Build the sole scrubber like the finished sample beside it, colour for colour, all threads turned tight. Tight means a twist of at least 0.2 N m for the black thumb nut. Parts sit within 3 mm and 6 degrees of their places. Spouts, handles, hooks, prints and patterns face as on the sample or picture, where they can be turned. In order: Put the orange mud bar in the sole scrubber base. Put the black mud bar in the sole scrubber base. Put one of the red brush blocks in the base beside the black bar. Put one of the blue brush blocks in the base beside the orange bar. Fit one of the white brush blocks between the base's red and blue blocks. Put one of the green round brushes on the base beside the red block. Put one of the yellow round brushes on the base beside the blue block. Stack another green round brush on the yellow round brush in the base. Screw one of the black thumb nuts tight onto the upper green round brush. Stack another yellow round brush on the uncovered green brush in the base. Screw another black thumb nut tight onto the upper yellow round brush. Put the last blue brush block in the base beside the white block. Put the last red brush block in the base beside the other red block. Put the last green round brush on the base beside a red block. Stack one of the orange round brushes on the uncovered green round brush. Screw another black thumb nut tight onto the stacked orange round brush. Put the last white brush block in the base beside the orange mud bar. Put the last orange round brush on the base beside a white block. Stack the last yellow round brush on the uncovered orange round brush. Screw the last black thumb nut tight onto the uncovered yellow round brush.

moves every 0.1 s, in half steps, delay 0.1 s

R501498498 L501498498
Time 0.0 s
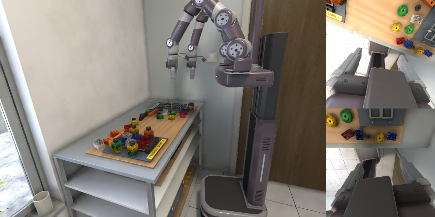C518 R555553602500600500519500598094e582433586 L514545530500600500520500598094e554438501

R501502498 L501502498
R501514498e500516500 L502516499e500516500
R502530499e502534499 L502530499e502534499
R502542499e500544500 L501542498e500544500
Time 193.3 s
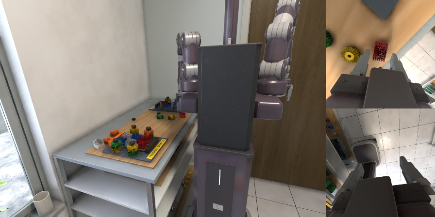C518 R668577503500600500593500463094e647458479 L530608563499599514599500511054e532484536

Re501500504 L499532498e501532502
L499522498e499524502
Re500500500 L499510498e500512500
L499502498
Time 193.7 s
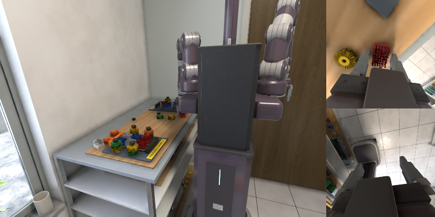C518 R668577503500600500593500463094e647458480 L530615564499599513599500511054e532491536

hold
hold
L499500498500500500460
L499500498500500500460
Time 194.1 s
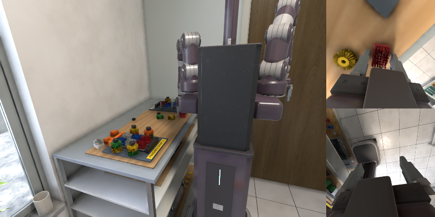C518 R668577503500600500593500463094e647458480 L530615563499599514599500511054e532492536

L499498498500500500460
L500498500500500500490
L500498500500500500490
L499498498500500500490
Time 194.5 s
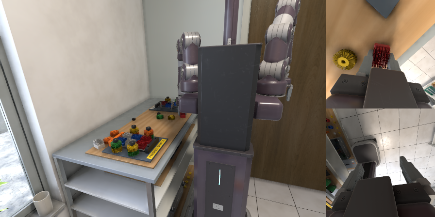C518 R668577503500600500593500463094e647458480 L530615564499599513599500511038e532492536

hold
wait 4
L498468501
L495434505500498500500
L488416516500490500500
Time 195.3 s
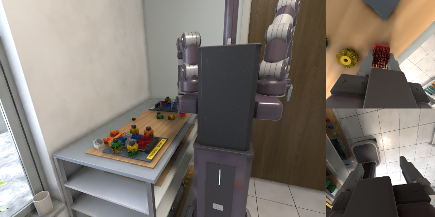C518 R668577503500600500593500463094e647458480 L530611564499599514599500511038e532490535

L477412531500482500500
L467428546498474501500
L458450559496466499500
L455472569498464499500
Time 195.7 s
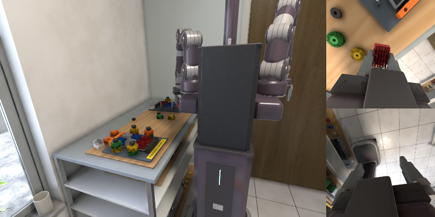C518 R668577502500600500593500463094e647458480 L524594572497599513596500526038e531478529

L455486569500464500500
L453494565501464502500
L455496564501464502500
L455498564501464502500
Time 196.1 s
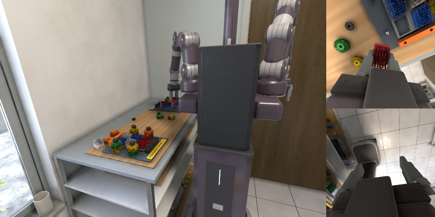C518 R668577503500600500593500463094e647458480 L514591587494599509585500552038e527481536

L456498566502464501500
L456498566502464501500
L455500564502464501500
L455504564503464503500
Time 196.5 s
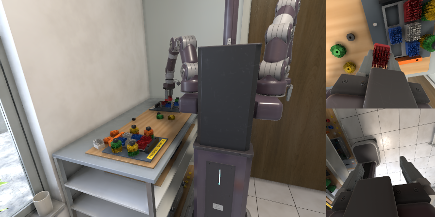C518 R668577503500600500593500463094e647458480 L504591602492599507568500574038e522488545

L456508566503464503500
L456520566502464501500
L457534562503466503500
L470544543503476503500
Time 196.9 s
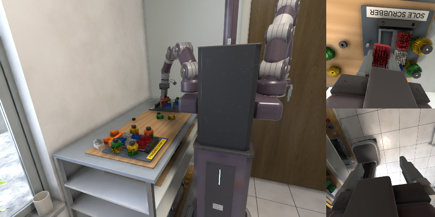C518 R668577503500600500593500463094e647458480 L495595617489599505545501589038e518501555

L485546523502488501500
L494526508504496501500
L500506500
hold
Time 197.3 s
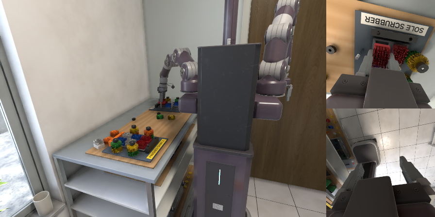C518 R668577503500600500593500463094e647458480 L491603622488599505537500593038e515513560

L501498498500500500500
hold
L501502498
L501518498
